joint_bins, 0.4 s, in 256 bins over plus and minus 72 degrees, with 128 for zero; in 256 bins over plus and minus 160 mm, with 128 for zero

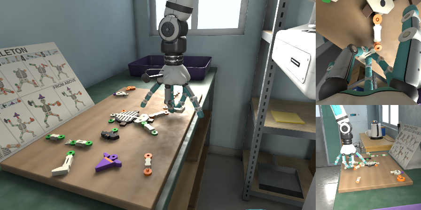R joints 9 32 130 0 18 87, 438 -60 54, 0 0 -100, -12 -99 0, 13, tips 0 -14 146, 102 -34 138, 9 12 147, -8 12 146, -102 -33 138. Torso joints 712. Base. Camera 270 527 325, 33 -86 -39, -94 -35 -4

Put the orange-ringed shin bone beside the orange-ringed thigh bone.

128 129 128 128 127 128 0 128 128 128 128 128 128 128 128 128 127 128 128 128 128 128 128 128 128 128
